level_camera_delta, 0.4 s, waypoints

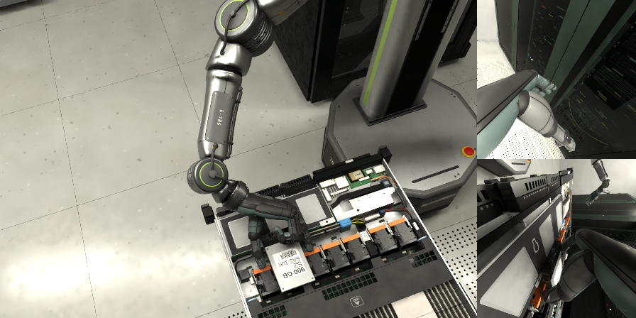R 53 971 344, 25 62 -74, 95 0 33, 64, tips 17 0 148, 18 111 149, 7 52 88, -12 48 78, -26 46 71. L 1068 859 508, -17 60 -79, -98 -14 11, 114, tips 18 13 147, 25 -124 148, 5 -124 149, -15 -125 145, -33 -123 122. Camera 1741, -4 86 52, 100 5 0

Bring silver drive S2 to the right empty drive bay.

R500500500500500500480t500515501i500487500m500500499r500500500l500500500 L500500500500500500500
